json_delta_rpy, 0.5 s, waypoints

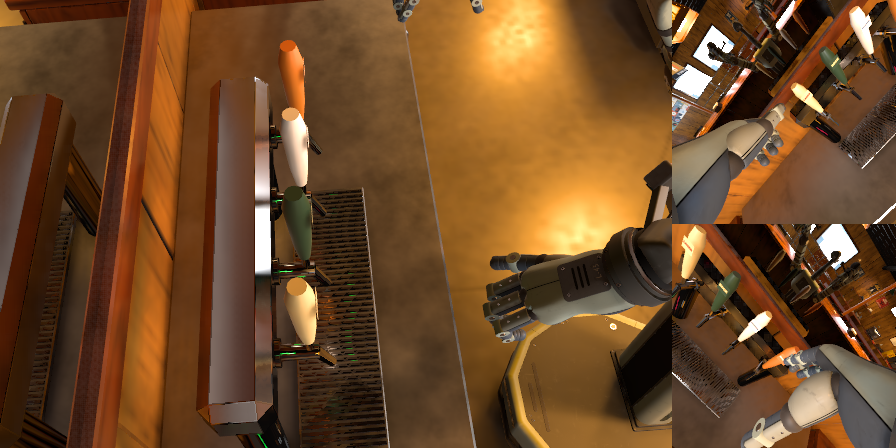R 542 -148 1520, 0 0 -100, 100 0 0, 81, tips 13 -10 103, 18 89 104, 3 90 105, -11 90 102. L 507 287 1518, 0 -1 -100, -100 2 0, 0, tips 54 -81 67, 19 -68 88, 4 -71 93, -12 -66 89. Camera 693 546 2136, 1 -52 -85, -100 6 -5

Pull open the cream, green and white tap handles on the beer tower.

{"right": {"position": {"x": 0.8, "y": -0.1, "z": -0.3}}, "left": {"position": {"x": 158.4, "y": -100.1, "z": -47.0}, "rotation": {"roll": -9.9, "pitch": -22.3, "yaw": -20.6}, "thumb": {"thumb_x": 0.4, "thumb_y": -0.1, "thumb_z": -0.6}, "index": {"index_x": 0.0, "index_y": 0.0, "index_z": 0.1}, "middle": {"middle_x": 0.0, "middle_y": -0.3, "middle_z": 0.1}, "ring": {"ring_x": 0.0, "ring_y": 0.2, "ring_z": 0.0}}}
